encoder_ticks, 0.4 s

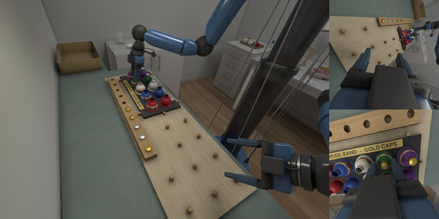R joints 44 13 90 5 -94 -29, 430 -528 83, 17 -5 -98, -24 -97 0, 42. L joints 10 14 87 55 -97 -36, 546 110 166, 12 -81 -58, -64 -51 57, 75. Torso joints 808. Base. Camera 836 130 511, -53 -53 -66, -74 67 7
2550,2195,3075,2104,975,1714,42,2157,2210,3040,2676,941,1633,75,808,0,0,2048

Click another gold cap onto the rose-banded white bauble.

2549,2196,3094,2104,955,1717,42,2157,2210,3039,2676,941,1633,75,808,0,0,2048
